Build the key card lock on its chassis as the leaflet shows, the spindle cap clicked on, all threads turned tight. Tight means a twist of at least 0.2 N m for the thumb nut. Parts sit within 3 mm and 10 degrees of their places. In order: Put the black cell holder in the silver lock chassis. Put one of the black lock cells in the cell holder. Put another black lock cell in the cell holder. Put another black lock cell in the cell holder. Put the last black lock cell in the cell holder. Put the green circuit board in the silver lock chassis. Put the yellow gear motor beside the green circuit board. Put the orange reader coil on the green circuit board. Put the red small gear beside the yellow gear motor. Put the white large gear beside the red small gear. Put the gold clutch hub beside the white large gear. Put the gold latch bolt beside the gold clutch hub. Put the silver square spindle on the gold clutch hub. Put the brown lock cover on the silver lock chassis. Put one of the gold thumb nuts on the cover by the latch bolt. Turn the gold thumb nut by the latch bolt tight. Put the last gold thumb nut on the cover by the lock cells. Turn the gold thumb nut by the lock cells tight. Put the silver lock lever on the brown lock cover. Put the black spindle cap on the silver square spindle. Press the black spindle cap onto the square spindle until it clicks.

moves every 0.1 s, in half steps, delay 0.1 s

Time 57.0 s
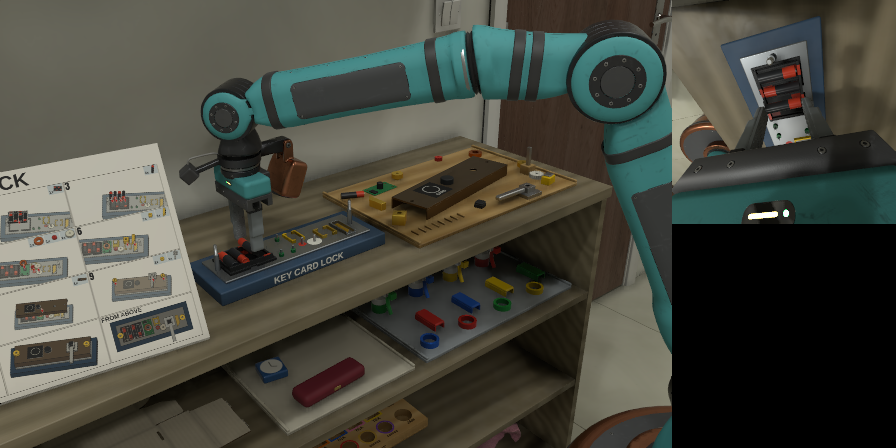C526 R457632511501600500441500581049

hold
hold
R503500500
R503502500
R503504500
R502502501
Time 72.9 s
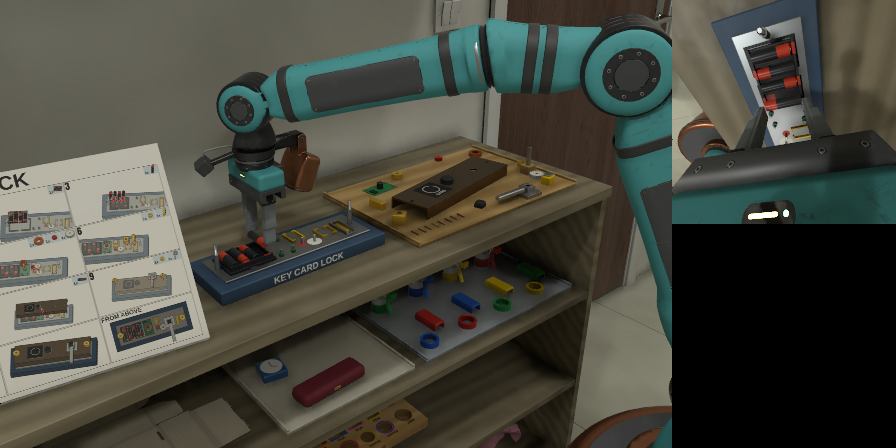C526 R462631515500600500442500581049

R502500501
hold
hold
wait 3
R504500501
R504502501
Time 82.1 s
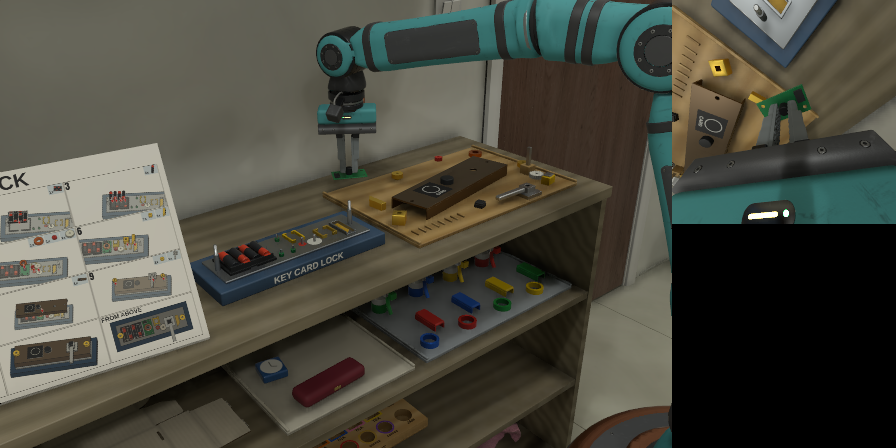C526 R499623567501600500401501511013

R421498371498580500500
R421500372498580501500
R422502376498578501500
R426506381498574501500
R437512397499564501500
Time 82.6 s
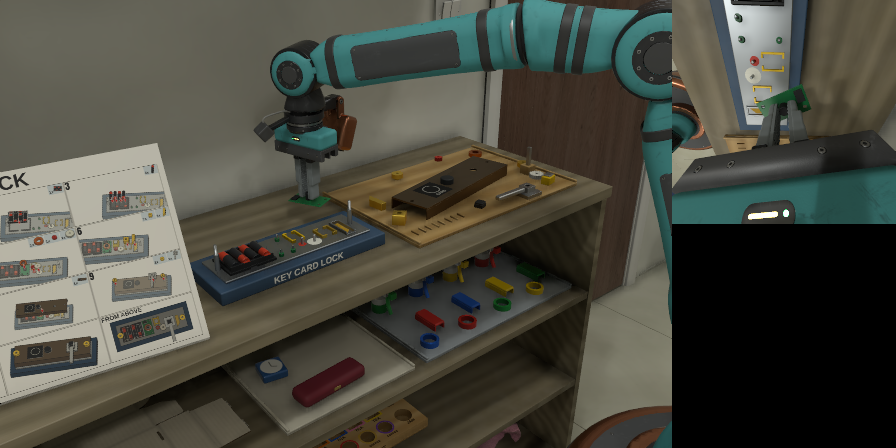C526 R480624537500600501427500568013

R449520418499550502500
R468524447499534502500
R482524471497520501500
R495522488
R499520497
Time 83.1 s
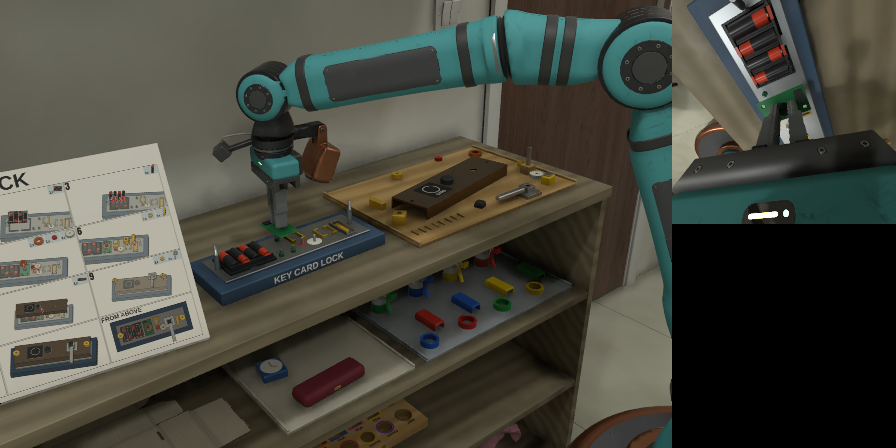C526 R469628520500600500457500590013

R503516499500500500500
R502510501
R502504501
hold
hold
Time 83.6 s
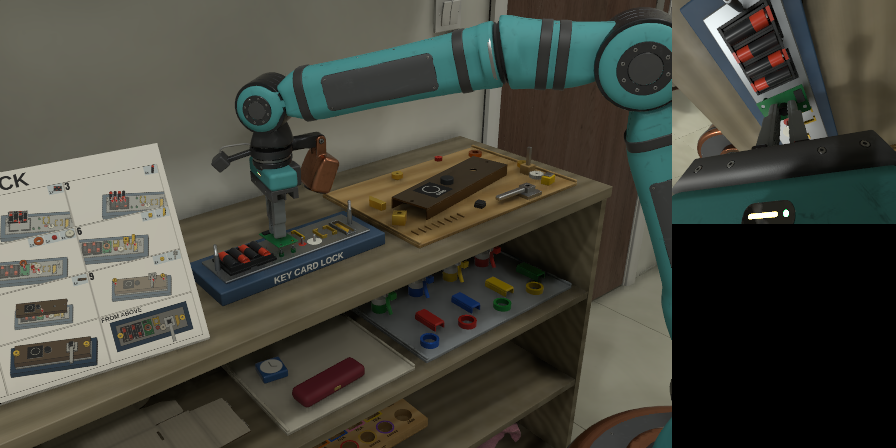C526 R468632519500600500458500591013

hold
hold
hold
R504498502
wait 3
R502498501
R502500501
R502502501
R504504502
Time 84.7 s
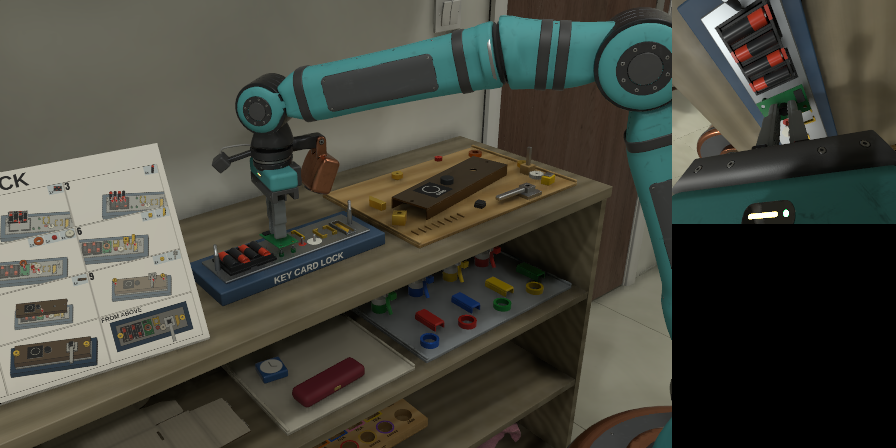C526 R468633520500600500458500591013

R504504502
R504504502
R503504499
R503506499
R503508499
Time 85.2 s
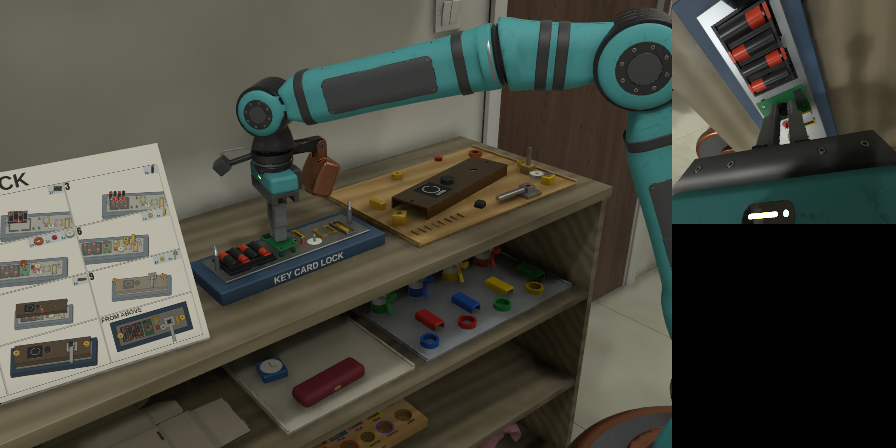C526 R469634520500600500458500591013

R502508501
hold
hold
hold
R502498501500500500510
R503498499500500500509
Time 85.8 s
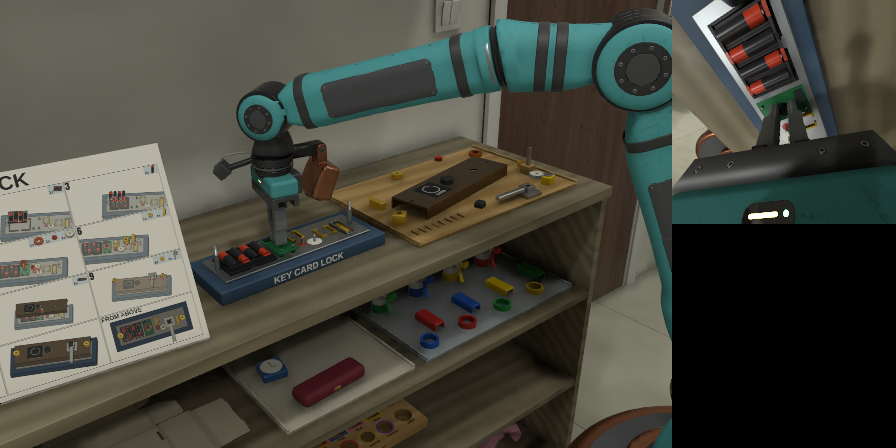C526 R469636520500600500458500591013

hold
hold
R504490502
R502482501
R504462502
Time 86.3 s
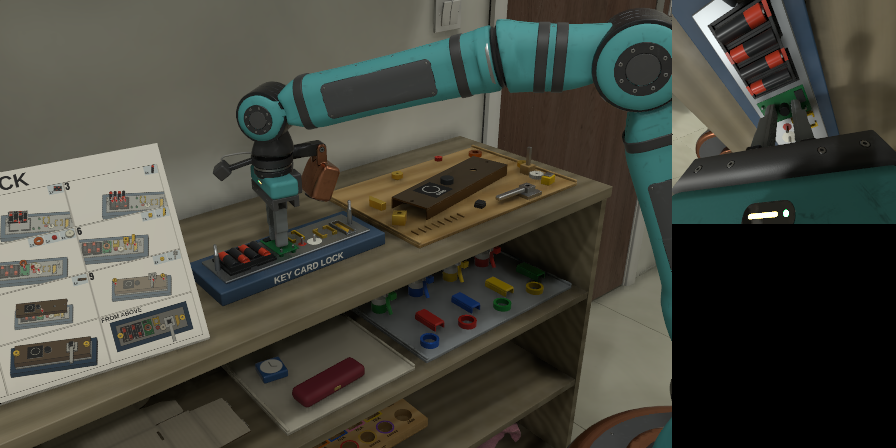C526 R469636520500600500458500591022

R504440502
R513432506500496500517
R525440512500490500500
R552462527500480500500
R582478545500468500500
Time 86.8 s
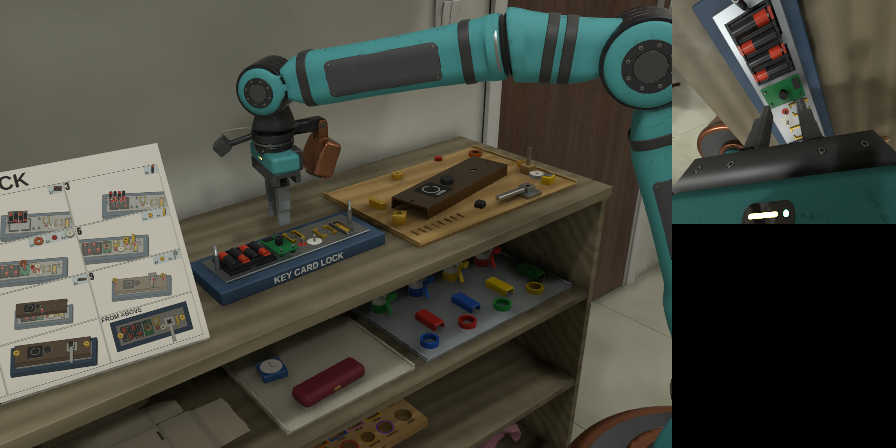C526 R470625521500600500456500590039

R611490560500458500500
R629494570500450500500
R637498574500446500500
R638498576502444501500
R639498577501444501500
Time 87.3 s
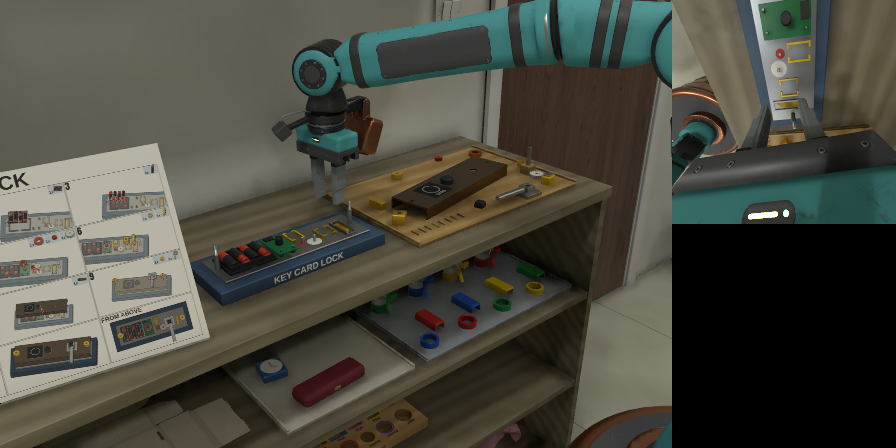C526 R494622534500600499428501570039

R641498576502444499500
R642498575502444499500
R640498576502444499500
R640496576502444499500
R639498576501444497500
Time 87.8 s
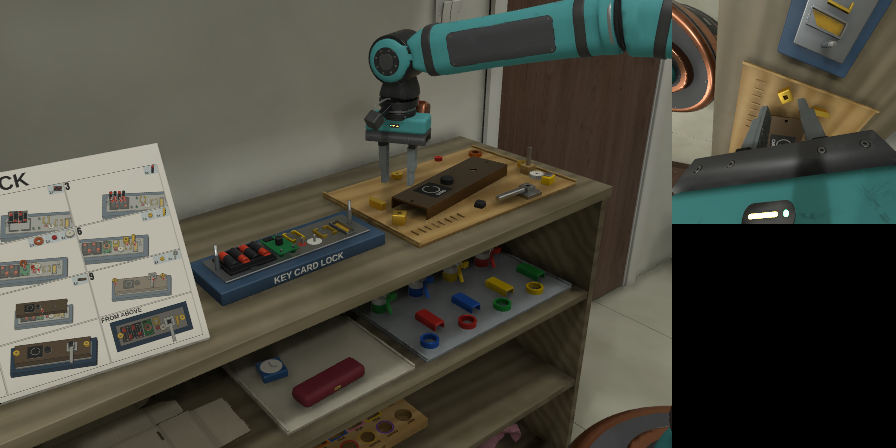C526 R526622551499600499405500531039

R640498574501444498500
R640498576502444500500
R640498575502444500500
R639496576502444498500
R639498575500444498500
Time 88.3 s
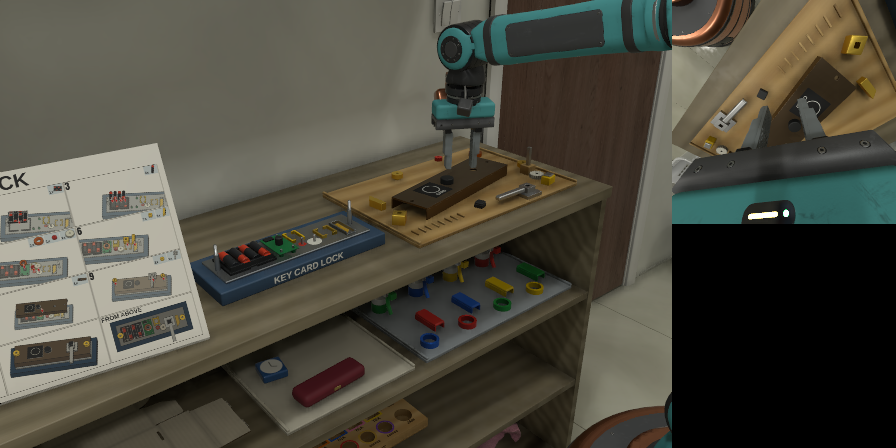C526 R558622569499600499401499487039

R641498575500444498500
R640500575501444498500
R638502574503444499500
R627512571503450499500
R610524561501456498500
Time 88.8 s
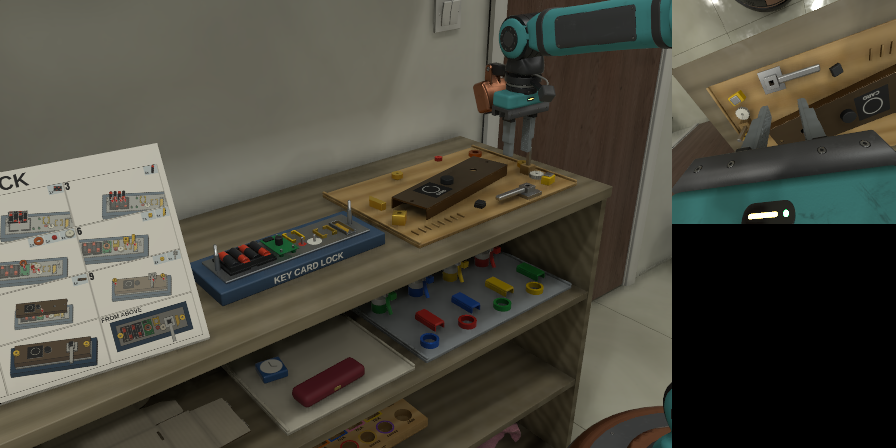C526 R590623586499600499417499445039

R584536546501466498500
R555544528501478499500
R531544514501488499500
R512542508
R504534502
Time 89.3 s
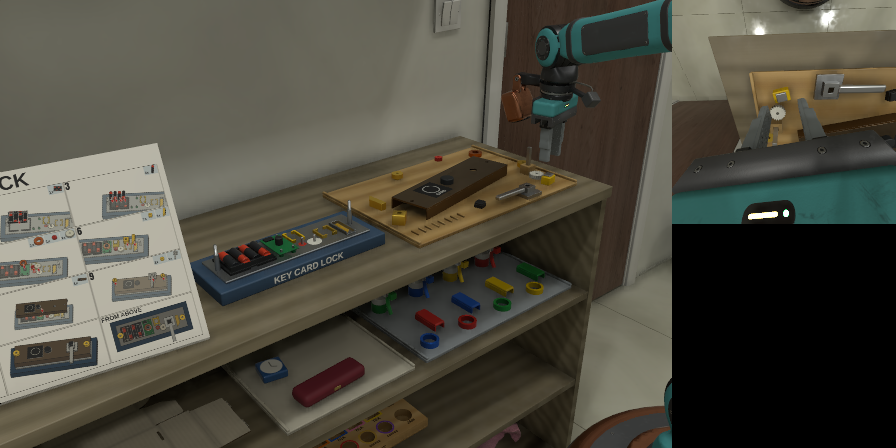C526 R608631596499600500433499426039

R501526499
R500514497
R499506499
R499502499
hold
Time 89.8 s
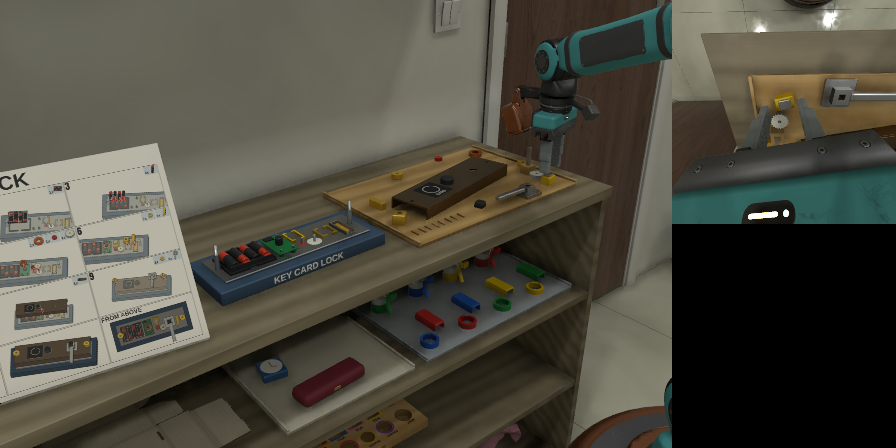C526 R609637597500600500433500425039

hold
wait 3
R500498494
R499498493
hold
hold
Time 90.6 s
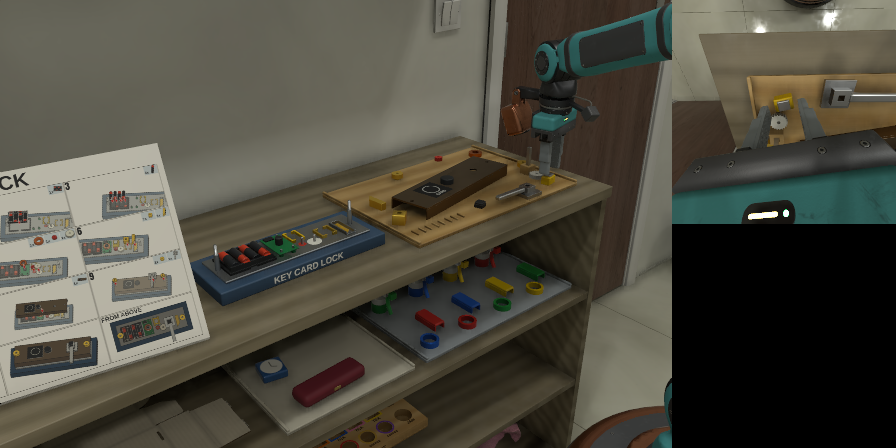C526 R608637596500600500433500425039

hold
R501502499
R501508499500502500500
R500516497
R500518497
R500516497
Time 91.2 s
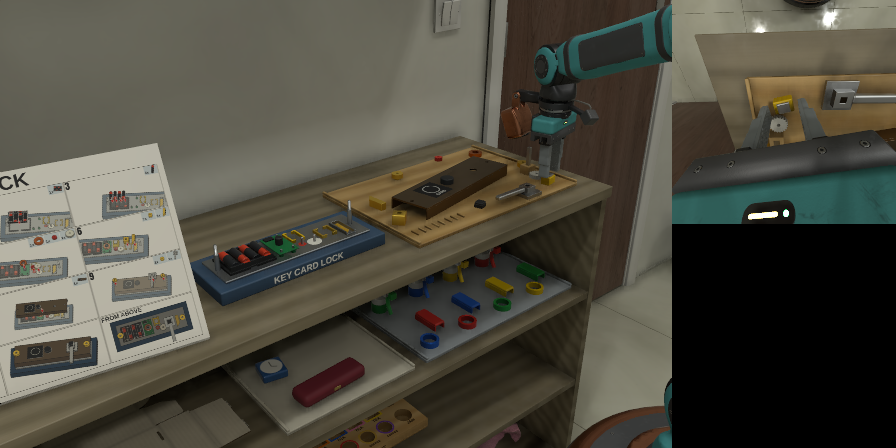C526 R608640596500600500433500426039

R499512499500500500497
R499508499
R500502497500500500481
hold
hold
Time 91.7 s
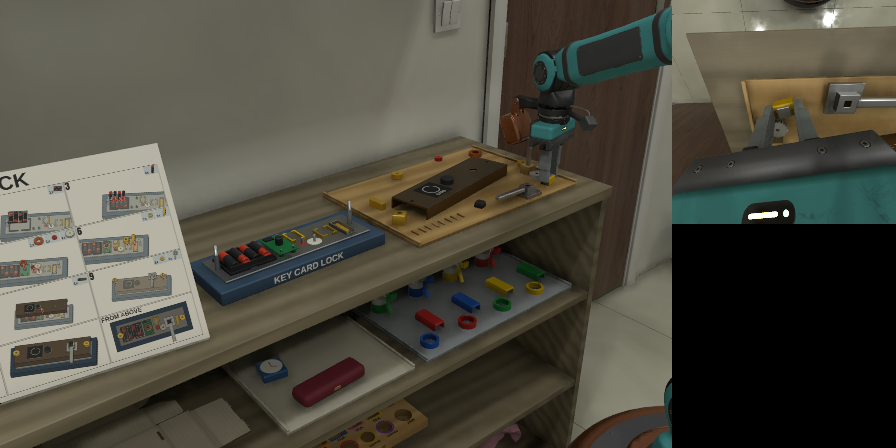C526 R608642596500600499433500426027

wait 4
R501490499
R499480499
R492456494501498499500
R478434488501494499500
R452418474500486500500
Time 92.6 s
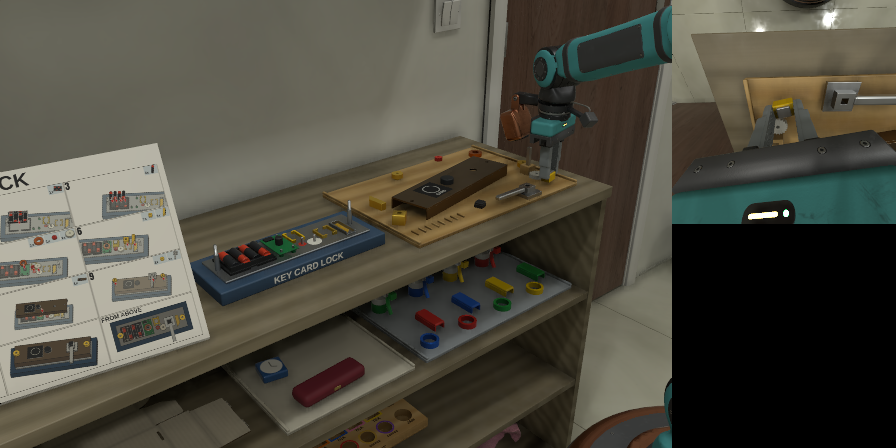C526 R608639596500600500433500426027

R425418460500478500500
R397430446500470500500
R380446436500464503500
R369466431500460503500
R365482428499460503500
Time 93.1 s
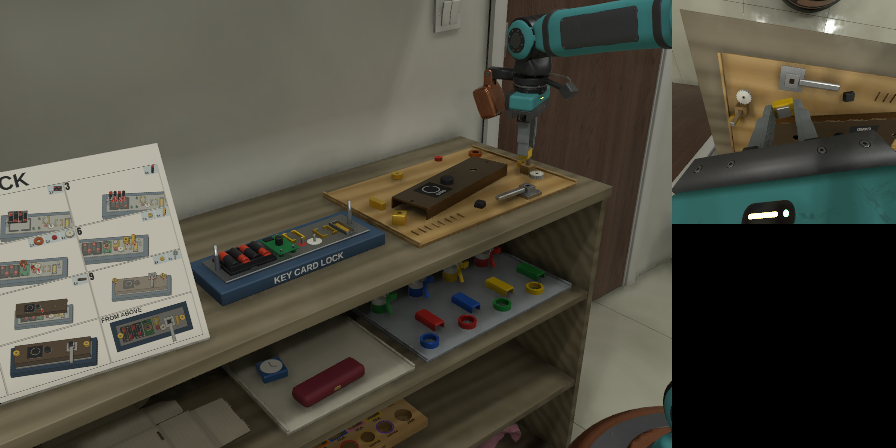C526 R590623587501600500448501415027

R363494427498460501500
R363498427498460501500
R363500429498460501500
R362498428499460502500
R361500429498460502500
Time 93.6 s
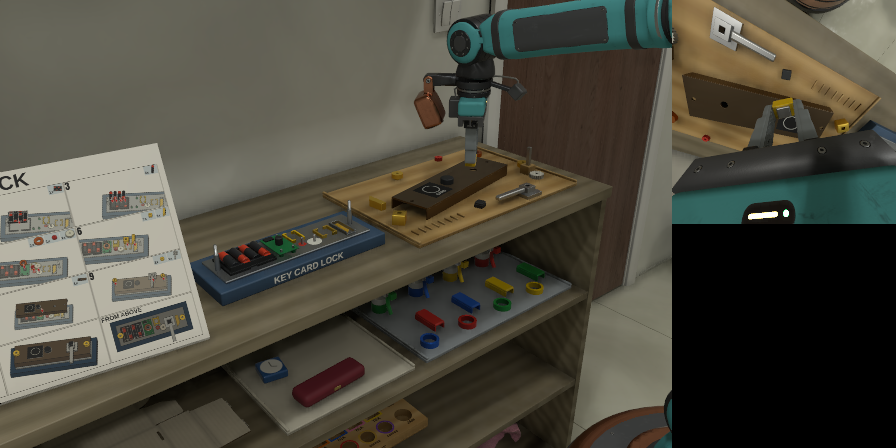C526 R558620571501600500478501403027

R363500429498460502500
R363500429500460502500
R362500428500460502500
R362500429500458502500
R362500430498458502500
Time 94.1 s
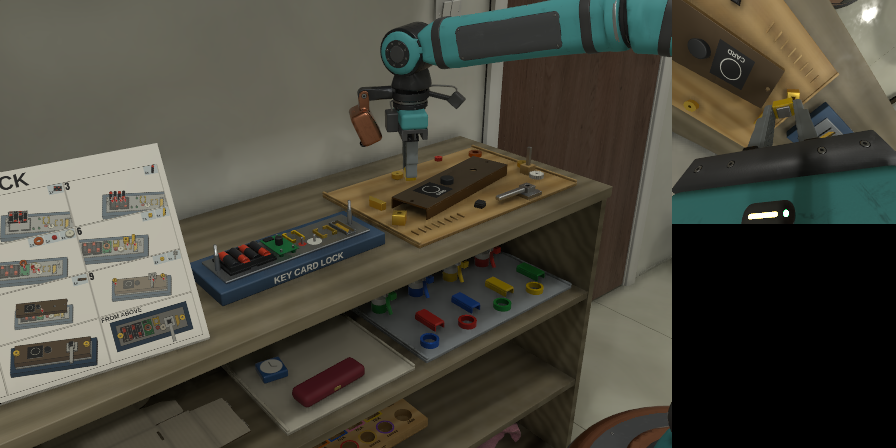C526 R526620555501600501510501400027

R362500430498460502500
R362500430498460501500
R364504431499460502500
R371510434499462502500
R388520442500468500500
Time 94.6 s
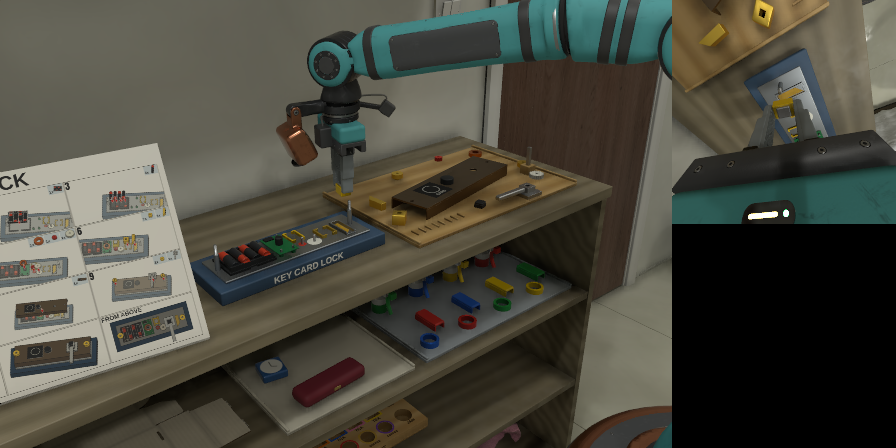C526 R494621539500600500541500409027

R410530452500474500500
R440536469499482502500
R466538483499488502500
R487536494
R497532498
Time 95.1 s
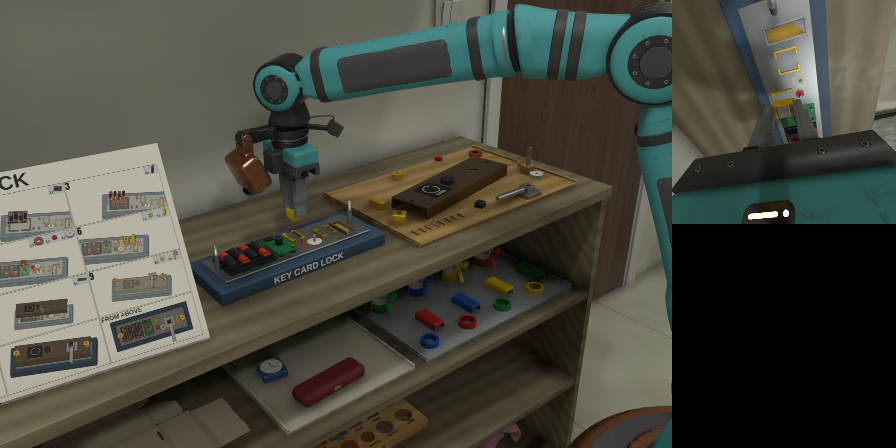C526 R475627529500600500558500419027

R500524500
R502516501
R502508501
hold
R503498500
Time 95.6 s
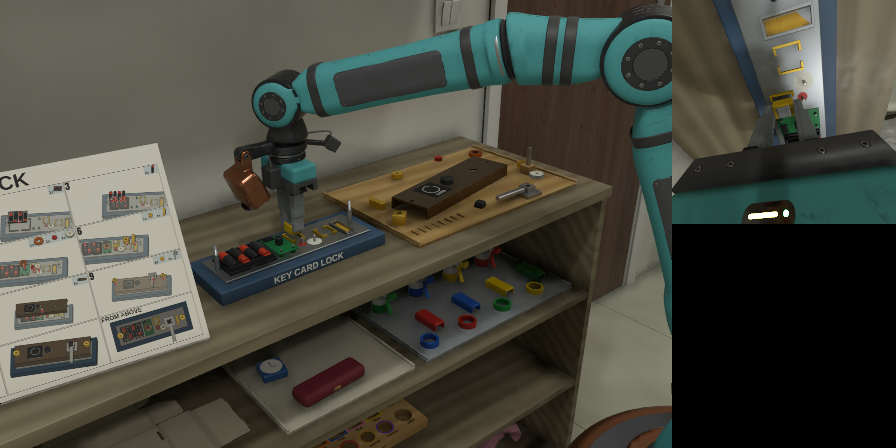C526 R474634529500600500559500419027

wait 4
R505498504
hold
R505496504
hold
hold
